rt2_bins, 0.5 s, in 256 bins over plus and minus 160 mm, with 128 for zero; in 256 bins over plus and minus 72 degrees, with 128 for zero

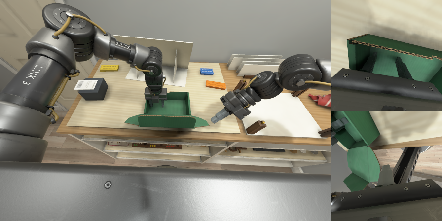R 358 -198 138, -28 63 -72, -24 -77 -59, 0. L 508 65 27, 1 0 -100, 0 -100 0, 52. Base. Head 2 57. Camera 115 1 580, 54 2 -84, 4 -100 0

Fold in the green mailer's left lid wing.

0 146 153 146 128 128 128 255 128 128 128 128 128 128 133 128 128 128 128 128
